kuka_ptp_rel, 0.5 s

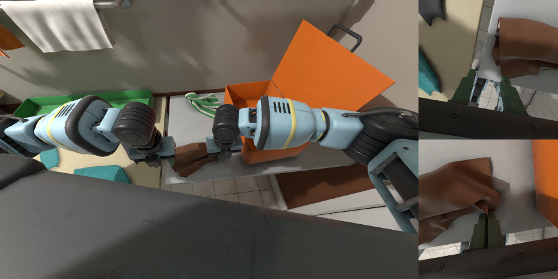R joints 104 13 -98 102 77 -83 73, 414 1 822, 0 -1 -100, 29 -96 1, 3. L joints 87 51 -74 137 72 -98 99, 339 193 868, 0 0 -100, 29 -96 0, 41. Torso joints 415. Base. Head 9 57. Camera 178 11 1308, 53 9 -84, 16 -99 0

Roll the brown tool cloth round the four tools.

R: PTP_REL {A1 0.29, A2 0.77, A3 0.28, A4 0.22, A5 0.32, A6 -0.16, A7 -0.64}
R: GRIP(0.2)
